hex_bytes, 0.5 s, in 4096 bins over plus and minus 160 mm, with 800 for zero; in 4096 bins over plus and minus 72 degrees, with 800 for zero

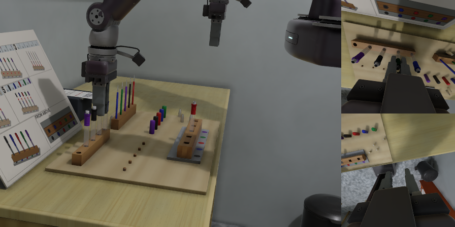R 152 112 1387, 0 100 0, 17 0 98, 34. L -150 269 1011, 1 100 0, 17 0 99, 13. Base. Camera 369, 2 25 97, 100 -9 0

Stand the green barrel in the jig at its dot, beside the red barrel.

800800800800800800A2479684F4E1800800800FFF800800800
